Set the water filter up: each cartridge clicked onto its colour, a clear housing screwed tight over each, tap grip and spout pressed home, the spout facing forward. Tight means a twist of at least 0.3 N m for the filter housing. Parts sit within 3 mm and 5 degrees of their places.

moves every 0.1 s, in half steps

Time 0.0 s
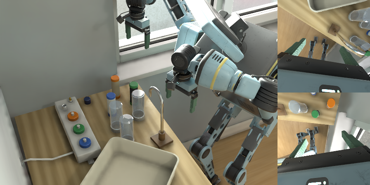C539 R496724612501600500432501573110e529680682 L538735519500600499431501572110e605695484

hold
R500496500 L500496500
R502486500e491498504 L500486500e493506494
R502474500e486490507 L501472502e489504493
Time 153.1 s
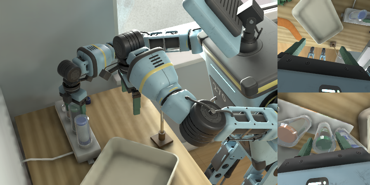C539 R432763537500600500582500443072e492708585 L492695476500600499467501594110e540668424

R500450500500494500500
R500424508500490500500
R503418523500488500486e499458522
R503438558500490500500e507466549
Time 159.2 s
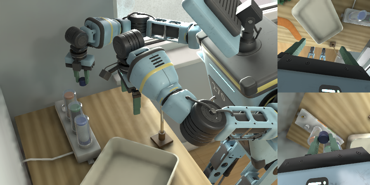C539 R437741562500600500597500475031e497699611 L492695477500600500465500594110e540669426

B499472516
B499470518
B500470518
B500472516
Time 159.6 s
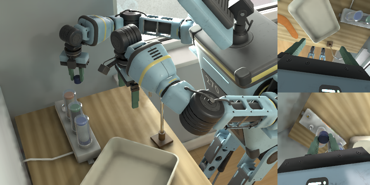C539 R431742567500600500598500480031e488699617 L490695484500600499461501592110e541669435

B500476514
B499483510
B500491505
hold
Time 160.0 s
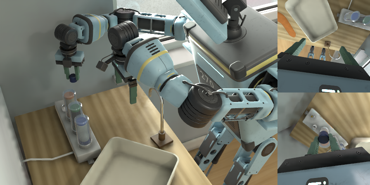C539 R427742569500600500599499483031e482699621 L488695489500600499458501591110e541669441

hold
hold
hold
hold
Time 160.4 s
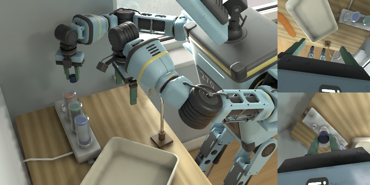C539 R427742568500600500599500483031e482699621 L488695488500600499458501591110e541669440

hold
hold
hold
R490516516
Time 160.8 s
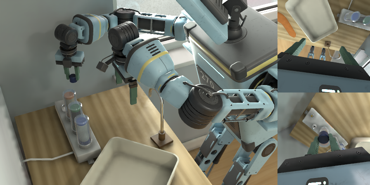C539 R427742568500600500599500483031e482699621 L488695488500600499458501591110e541669440

R478536534
R468556550
R462568557
R465574553
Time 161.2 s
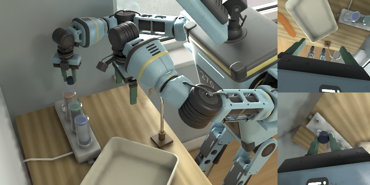C539 R421753578501600500599499483031e483703623 L488695488500600499458501591110e541669440

R471570545
R479556530
R488540518
R494520507
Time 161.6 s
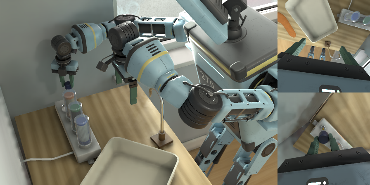C539 R416765586500600500599500483031e484708622 L488695488500600499458501591110e541669440

R500506502
hold
hold
R500516500
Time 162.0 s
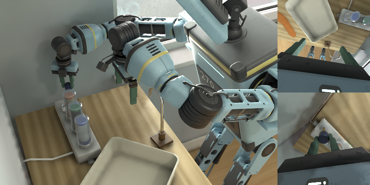C539 R416767586500600500599500483031e484708622 L488695488500600499458501591110e541669440

R500534502
R500544502
R500542500e501510496
R500538500
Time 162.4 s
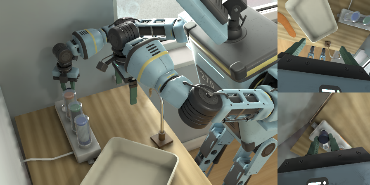C539 R416776586500600500599500483031e484711621 L488695488500600499458501591110e541669440

R500530500
R500526500
R500522500
R500520500
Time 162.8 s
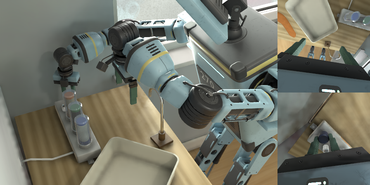C539 R416781586500600499599500483031e484713620 L488695488500600499458501591110e541669440

R500522500
R501532502
R501536504
R501534504
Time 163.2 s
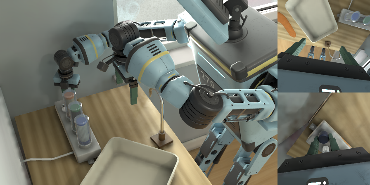C539 R416783585500600500599500483031e484715619 L488695488500600499458500591110e541669440

R501540504
R501544504
R501548506
hold
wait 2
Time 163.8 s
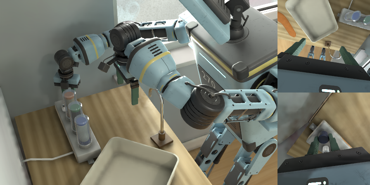C539 R416783585499600499599501483032e484715618 L489695488500600500458500591110e541669440

hold
R501550504
R501554502
R501554502
R501550502
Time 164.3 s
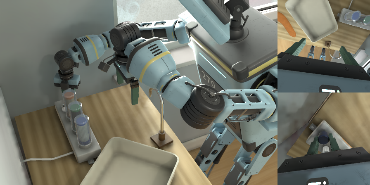C539 R416784585499600499598500483032e484715618 L489695488500600500458500591110e541669440

R501536504
R501522504
R501512502
R501500502
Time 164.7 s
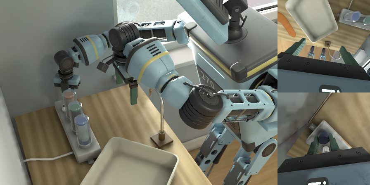C539 R416784585499600499598500483031e484715619 L488695488500600499458501591110e541669440

R501494502
R501488502
R501486502
hold
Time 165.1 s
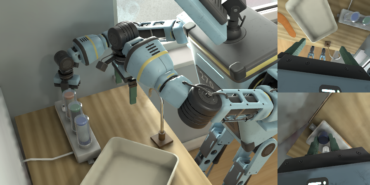C539 R416784585500600499599500483031e484715620 L488694488500600499458501591110e541669440

hold
hold
R501498502
R501506502500500498517
hold
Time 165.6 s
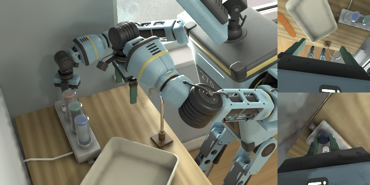C539 R416784585500600499598500483036e484715619 L488694488500600499458501591110e541668441

R501504502
R500500500
hold
hold
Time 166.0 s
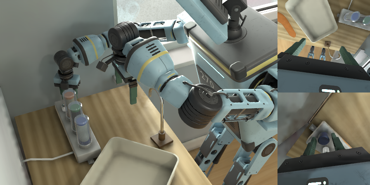C539 R416784586500600500598500483048e484715619 L488695488500600499458501591110e541669440

hold
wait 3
R500480500500488500500
R500456500500476500500e497474512
R503434497500468502500
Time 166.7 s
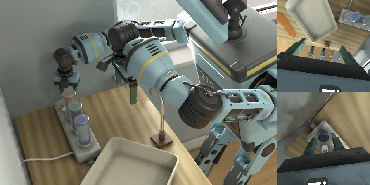C539 R416780586500600500600500492048e484713620 L488695488500600499458501591110e541669440

R508422492500466500497
R512412484500464500500
R516412477502462500500
R521412472500462500500
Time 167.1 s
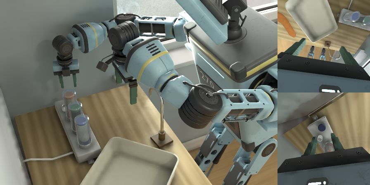C539 R418761582499600500598501519045e484706624 L488695488500600499458501591110e541669440

R524414467500462500500
R535428455500462500500e498470500
R546446443500462500500e497476497
R556464437500464500500
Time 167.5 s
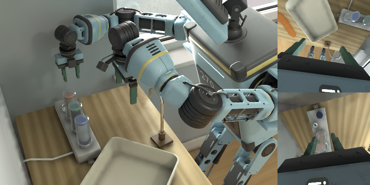C539 R425745572499600499588502547045e483700624 L488695488500600499458501591110e541669440

R563478433500464500500
R567478433500462500500
R570482436500462500500
R574484439498462500500
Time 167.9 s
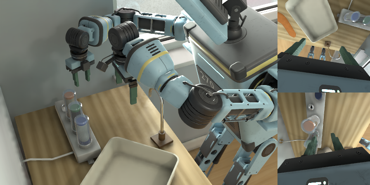C539 R440740558498600499571502570045e482699622 L488695488500600499458501591110e541669440

R577484444499462498500e495492486
R580482447500462498500
R581482451500464500500
R584484456498462500500
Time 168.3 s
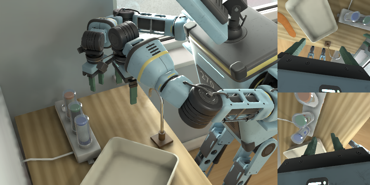C539 R458736546499600498549502587045e481698619 L488695488500600499458501591110e541669440

R585482460498462500500
R588482465500462500500
R591482470500462500500e492478480
R590482476500464498500e494466482
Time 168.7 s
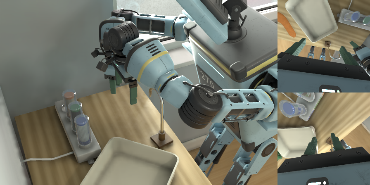C539 R477732538499600497521503598045e480696615 L488695488500600499458501591110e541669440

R593482479500464498500e493474476
R592482483498462500500e494484474
R595486487499462498500
R594484493500462498500
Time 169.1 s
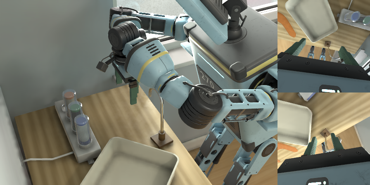C539 R498728534500600497493503600045e478692609 L488695488500600499458501591110e541669440

R593484497500462500500
R584490499498464500500
R574498501499468498500
R553506502500472498500
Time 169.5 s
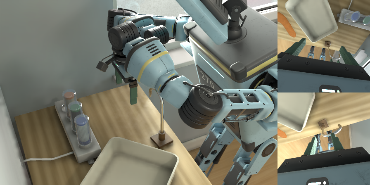C539 R517726534501600496466504594045e477689600 L488695488500600499458501591110e541669440

R533514501500470500500
R516512500500442500500
R504504499500410502500
R498500500499394504500
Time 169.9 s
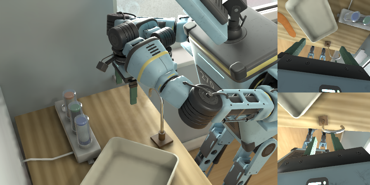C539 R521728534502600497429504570045e476692597 L488695488500600499458501591110e541669440

R498500500499390504500
R500500500499390504500
R500500500499390504500e501514496
R500500500499392504500e501492504
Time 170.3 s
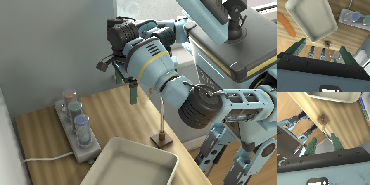C539 R521728534502600497400502494045e476697595 L488695488500600499458501591110e541669440

R500500500499400504500e499488506
R500502500500434502500
hold
R500500500500496500500
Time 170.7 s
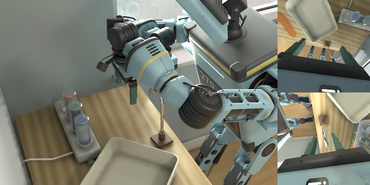C539 R521728534502600497415500447045e476696596 L488695488500600499458501591110e541669440

hold
R500502500
R499514496e501494506
R500532492e500492508
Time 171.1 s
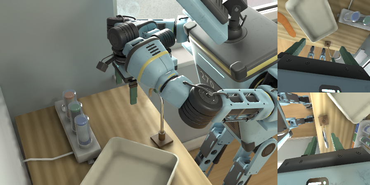C539 R521730534502600497415500447045e476695596 L488695488500600499458501591110e541669440

R500544492e498506508
R499552494
R499554496
R500554498
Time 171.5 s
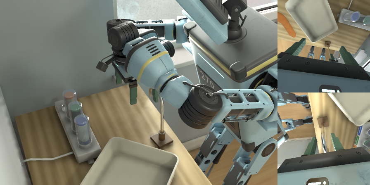C539 R521742532503600497415501447045e476699597 L488695488500600499458501591110e541669440

R500548498
R500540498
R500530498
R502520500
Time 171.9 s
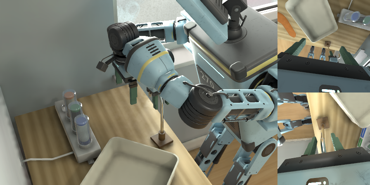C539 R521750532503600497415500447045e477705597 L488695488500600499458501591110e541669440

R500510500
R500504500
hold
R500500500500500500460
R500500500500500500460
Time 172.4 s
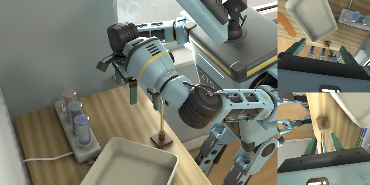C539 R521751532502600497415500447045e477706598 L488695488500600499458501591110e541669440

R500500500500500500460
R500500500500500500469
hold
hold
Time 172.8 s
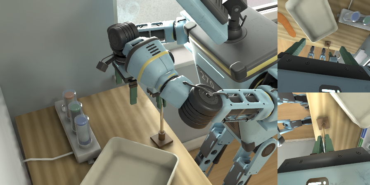C539 R521751532503600497415500447011e477706598 L488695488500600499458501591110e541669440

hold
hold
R500486500
R500470502
R500458502
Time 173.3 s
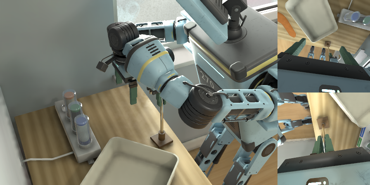C539 R521746532502600497415500447011e477704597 L488695488500600499458501591110e541669440

R495450503500502500500
R484438507500514500500
R469430511500528500500
R442438521502534500500
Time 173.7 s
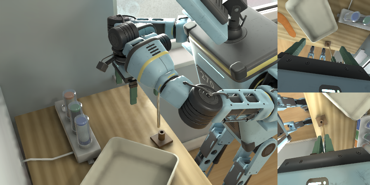C539 R516733534502600496408500460011e477696600 L488695488500600499458501591110e541669440

R419452530502534500500e512458571
R408460534500536500500e519456578
R405462535500536502500e521468569
R406466533501536502500
